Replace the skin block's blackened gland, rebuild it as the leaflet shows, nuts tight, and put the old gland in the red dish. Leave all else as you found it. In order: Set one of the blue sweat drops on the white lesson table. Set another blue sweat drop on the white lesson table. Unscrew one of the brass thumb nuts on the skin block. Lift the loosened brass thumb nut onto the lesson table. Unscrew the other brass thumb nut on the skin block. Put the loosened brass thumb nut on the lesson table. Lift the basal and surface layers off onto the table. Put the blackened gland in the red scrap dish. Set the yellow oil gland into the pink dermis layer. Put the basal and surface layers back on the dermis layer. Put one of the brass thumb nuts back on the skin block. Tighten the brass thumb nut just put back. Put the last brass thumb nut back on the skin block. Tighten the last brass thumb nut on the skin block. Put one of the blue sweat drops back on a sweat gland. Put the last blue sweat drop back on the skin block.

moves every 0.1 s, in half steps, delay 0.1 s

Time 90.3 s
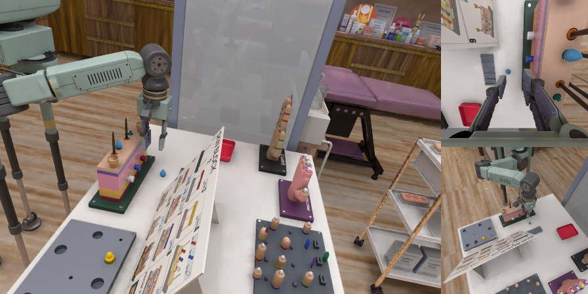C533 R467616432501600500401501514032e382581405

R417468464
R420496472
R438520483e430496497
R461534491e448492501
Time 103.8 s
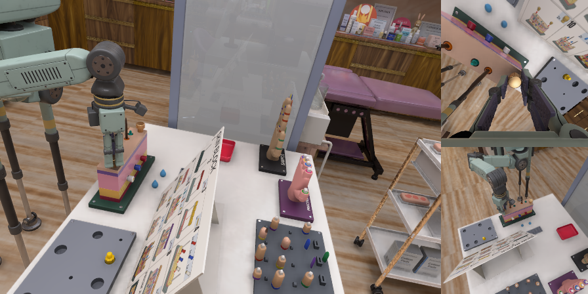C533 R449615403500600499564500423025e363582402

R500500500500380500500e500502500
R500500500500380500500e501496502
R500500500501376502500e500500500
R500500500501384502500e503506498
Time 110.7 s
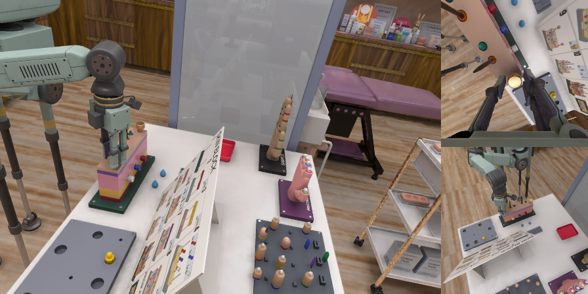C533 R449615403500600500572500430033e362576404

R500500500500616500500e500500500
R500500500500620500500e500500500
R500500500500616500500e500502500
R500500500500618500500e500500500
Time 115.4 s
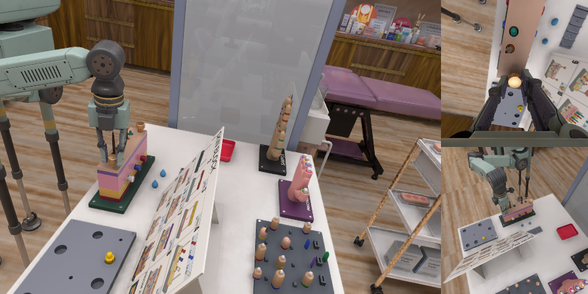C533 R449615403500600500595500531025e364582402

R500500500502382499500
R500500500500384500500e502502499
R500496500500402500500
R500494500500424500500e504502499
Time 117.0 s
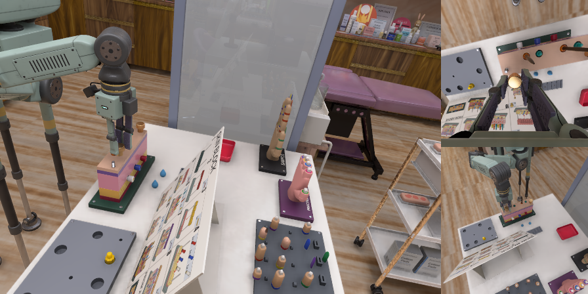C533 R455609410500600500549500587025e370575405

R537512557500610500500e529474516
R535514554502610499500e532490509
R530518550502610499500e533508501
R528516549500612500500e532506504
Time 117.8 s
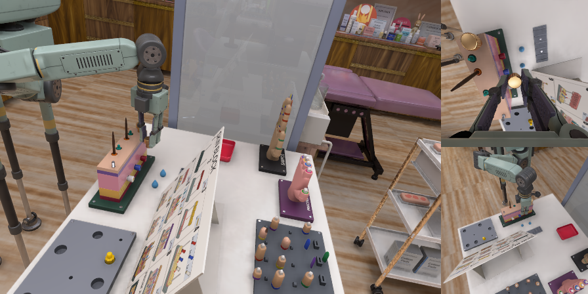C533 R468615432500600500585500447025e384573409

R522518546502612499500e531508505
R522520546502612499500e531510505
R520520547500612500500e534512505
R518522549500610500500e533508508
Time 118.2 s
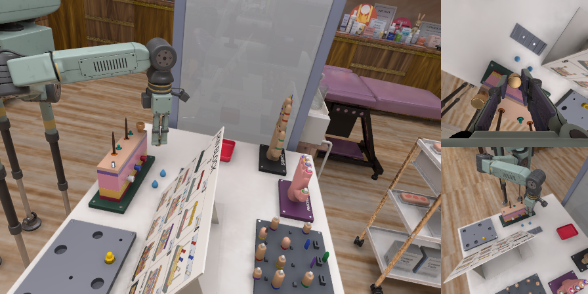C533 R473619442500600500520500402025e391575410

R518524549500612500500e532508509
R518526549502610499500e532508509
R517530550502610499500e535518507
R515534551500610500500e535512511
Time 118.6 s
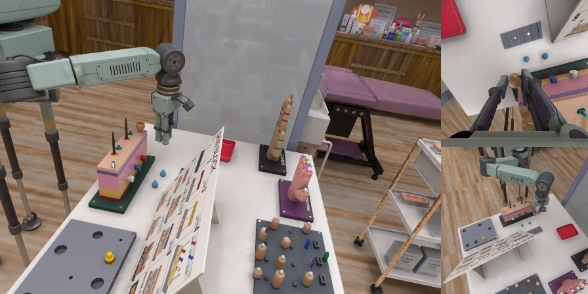C533 R477625452500600500442500419025e398577412

R515540551500608500500e537520510
R514546552500606500500e534514512
R511558549500596500500e529510513
R507564540500576500500e528522507
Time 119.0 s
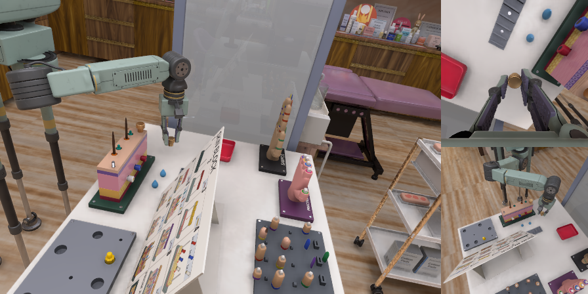C533 R480633462500600500403500475025e404580414

R503562528502548499500e521542495
R503552515502522499500e515540494
R502534506e508522497
R501516502e504510499
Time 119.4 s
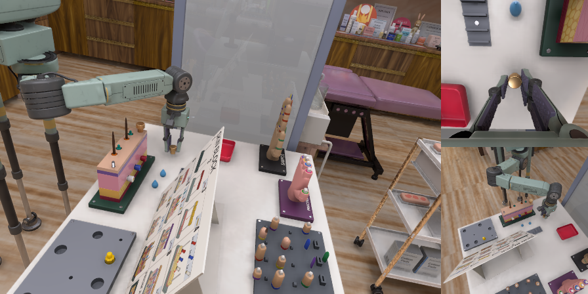C533 R481646469500600500401500513025e409586414

hold
hold
hold
R500502500500500500513
hold
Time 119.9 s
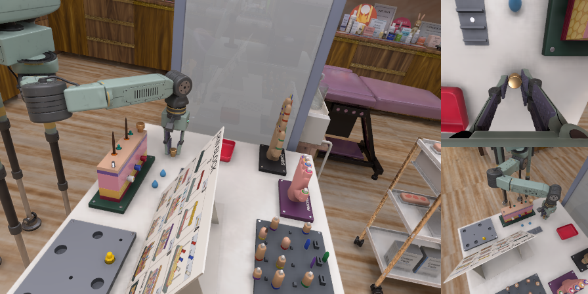C533 R481648469500600500401500514025e409588414

hold
hold
hold
hold
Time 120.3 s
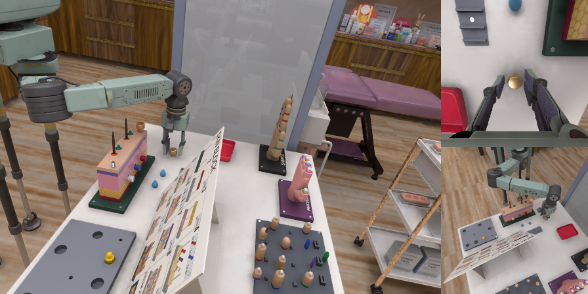C533 R481648469500600500401500514039e409588414

R499494498
R497484500
R490464497
R478444494
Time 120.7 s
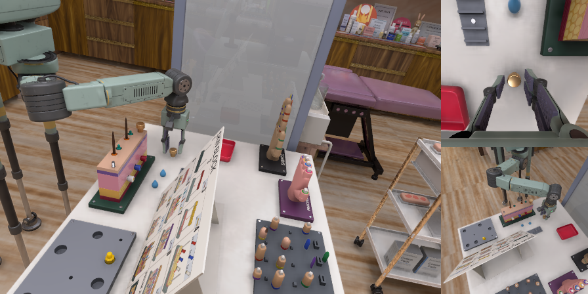C533 R480644469500600500401500514039e408586414

R462428488498506501500
R445422483500512500500
R435422476500522500500
R429422468500536500500
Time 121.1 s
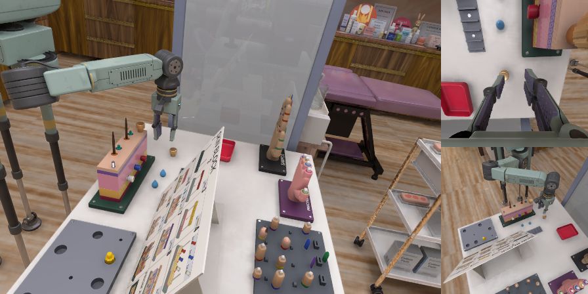C533 R469628465501600500403501523039e397577411

R437426462500542503500e426462490
R444428454500544503500e429466495
R456440450501540502500e438474496
R474466455501528502500
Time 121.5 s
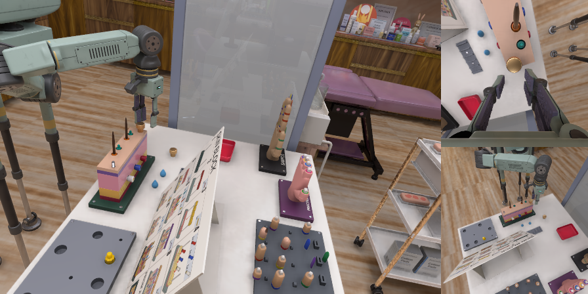C533 R458614457501600500412501548039e384571410

R491492464501516502500
R499516481498508501500
R501524494
R502518499
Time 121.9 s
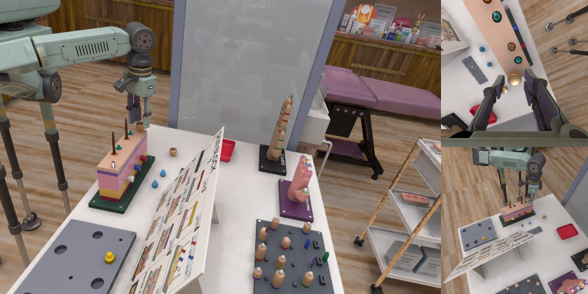C533 R456614451500600500418500557039e378569409

R502508499500500500477
R500502500
hold
hold
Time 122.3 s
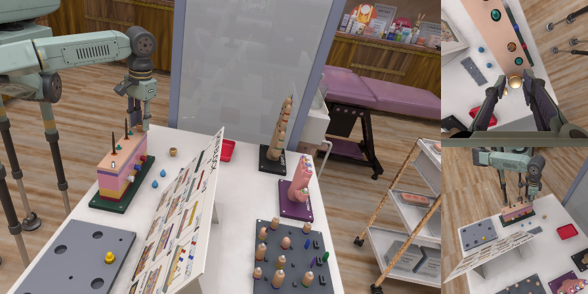C533 R456616451500600500418500558026e378570409

hold
hold
hold
hold
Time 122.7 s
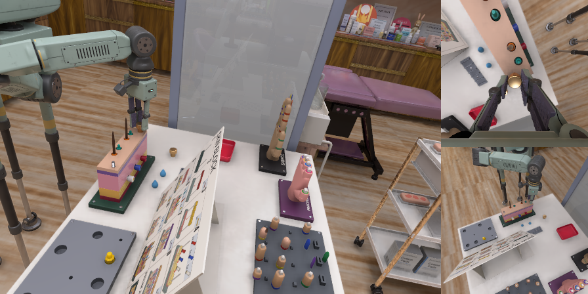C533 R456616451500600500418500558025e378570409

hold
R500500500500498500500
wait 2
R500500500500466500500
R500500500500432500500
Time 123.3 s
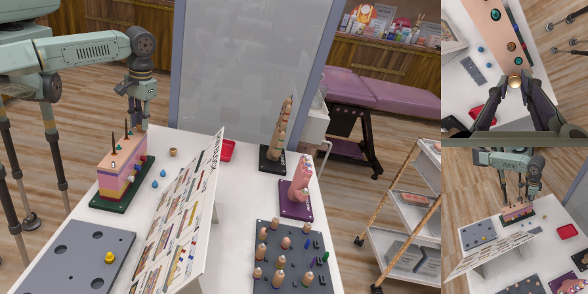C533 R456616451500600500413500550025e378571408

R500500500500404500500e524550482
R500500500500390500500
R502500499500380500500e523542488
R502500499500380500500e511520495
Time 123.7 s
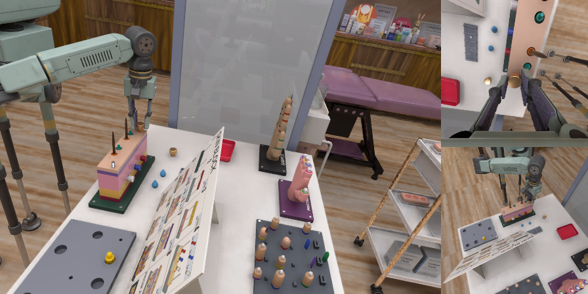C533 R456616451500600500401500485025e382579405

R502500499500380500500e500500500
R502500499500378500500e494492502
R502500499500380500500e502502499
R502500499500378500508e500500500
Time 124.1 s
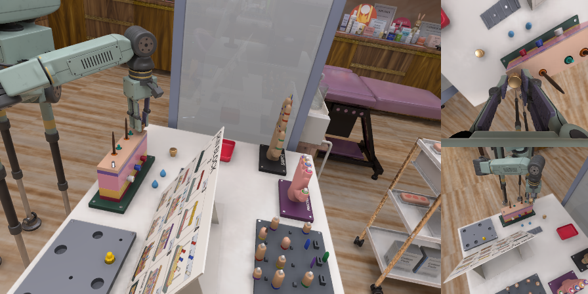C533 R456615451500600500460500408025e383582405

R502500499500380500500e498496501
R502500499500378500500e500500500
R502500499500378500500e500500500
R502500499502380499500e500500500
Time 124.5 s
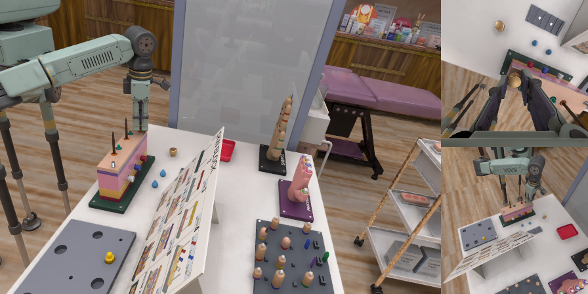C533 R456615451500600500546500411025e383581405

R502500499502380499500e500500500
R502500499500378500500e496494501
R502500499500380500500e503502500
R503500500500384500500e500500500
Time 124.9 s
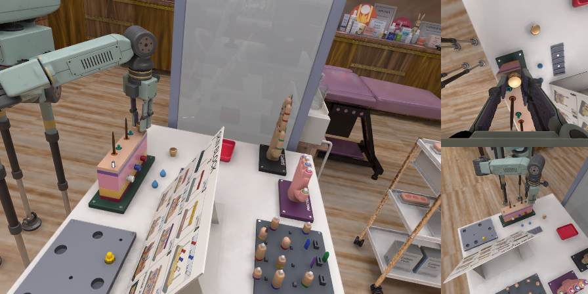C533 R456615451500600500598500480025e383582405

R503500500500400500500e502502499
R503500500500426500510e494488502
R502500499500474500509
R500500500500522500500e487472509
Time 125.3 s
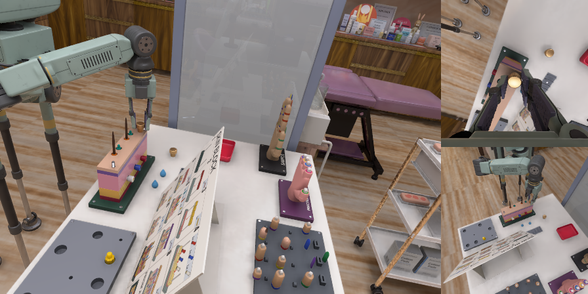C533 R456615451500600500595500531030e383580405

R500500500500568500500
R500498500500598500500
R500500500502608499500e484474509
R500500500502612499500e496498501
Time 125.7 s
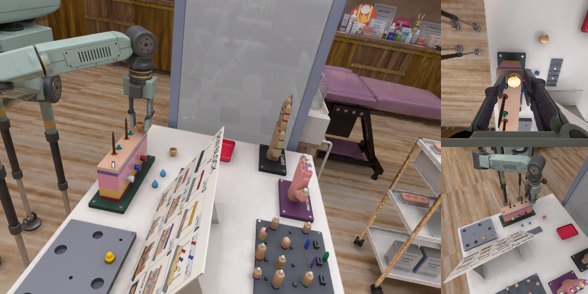C533 R456615451500600500595500470034e379573408

R500500500500614500500e498498501
R500500500500614500500e500500500
R500500500500614500500e503506498
R500500500500610500500e500500500
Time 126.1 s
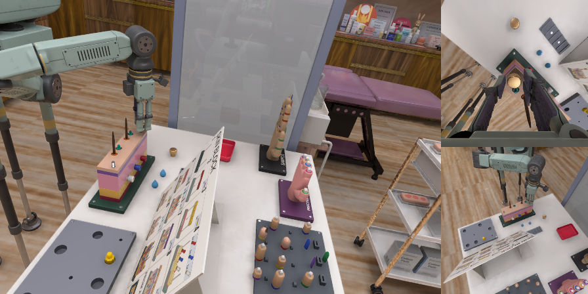C533 R456615451500600500541500409034e379573407

R500500500500612500500e500500500
R498500501500612500500e497494502
R500500500500612500500e498498501
R500500500500610500500e503506498
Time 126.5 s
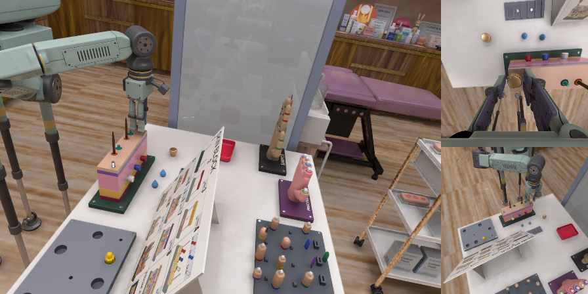C533 R456615451500600500462500407034e379572408

R500500500500614500500e502502499
R500500500500612500500e497498500
R500500500500614500500e503506498
R500500500500612500500e500500500
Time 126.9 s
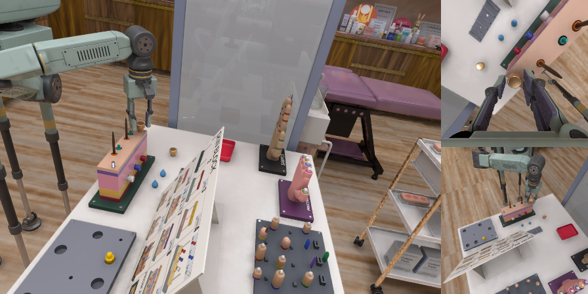C533 R456615451500600500406500467034e379573407

R500500500500610500500e498496501
R500500500500612500500
R500500500500612500500e495486506
R500500500500604500488e495486506
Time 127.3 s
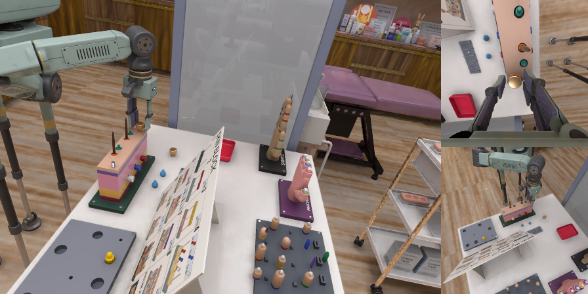C533 R456615451500600500411500546034e378570409

R500500500500566500500
R500500500500524500500
hold
hold
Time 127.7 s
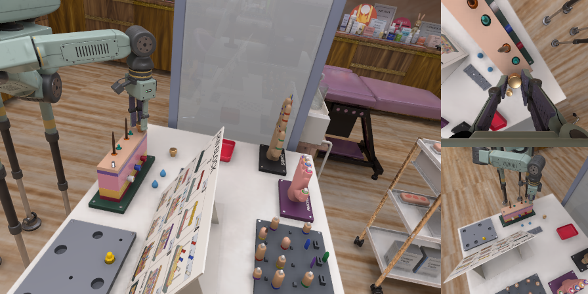C533 R456615451500600500429500570026e377568409

hold
R500500500500466500500
R500500500500432500500
R500500500500404500500e525552479
R500500500500388500500
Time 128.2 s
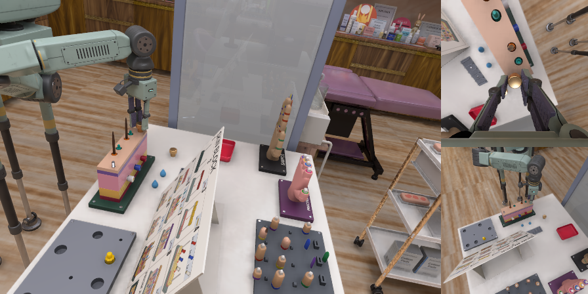C533 R456615451500600500410500543025e380574407

R500500500501380502500
R500500500501380502500e514526492
R500500500500382500500e503508498
R500500500500382500500e502504499
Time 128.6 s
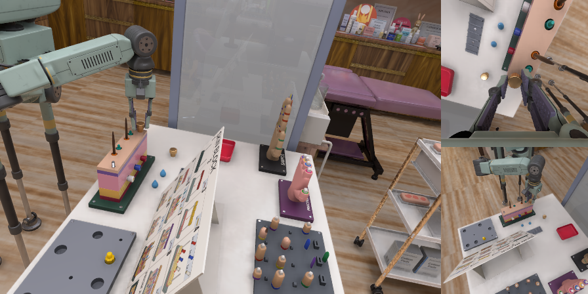C533 R456615451500600500409500458025e383581405

R500500500500380500500e498498501
R500500500500378500500e494492502
R500500500500380500500e499502498
R499500498500380500500e499502498
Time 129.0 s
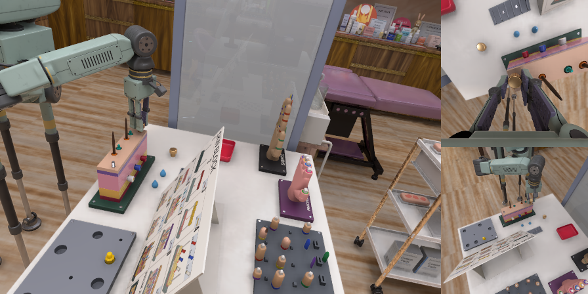C533 R456615451500600500465500406025e383581405

R500500500500378500500e497498500
R500500500500380500500e500500500
R502500499500378500500e497496500
R502500499500380500500e502502499
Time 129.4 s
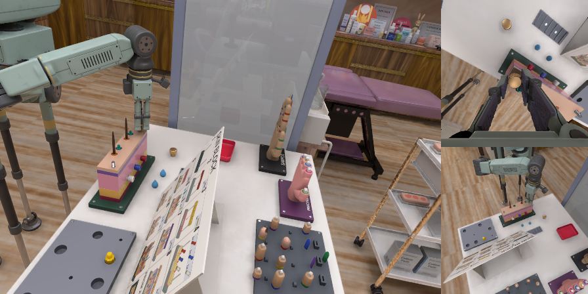C533 R456615451500600500560500420025e383581405

R502500499500378500500e502506499
R502500499500380500500e498498501
R502500499500380500500e502504499
R502500499500380500500e502502499
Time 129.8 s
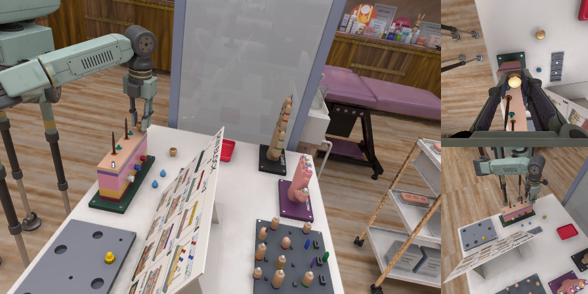C533 R456615451500600500600500497025e384582405

R502500499500380500500e496494501
R502500499502382499500e497498500
R502500499502398499500e496496501
R503500500500426500510e498496501
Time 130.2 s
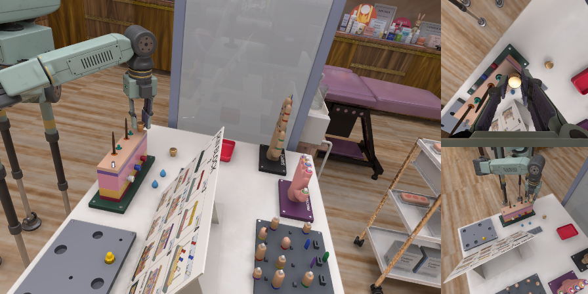C533 R456615451500600500568500573025e383581405

R501500502499472498508
R501500502499524498500
R500500500500570500500
R499500498500602500500
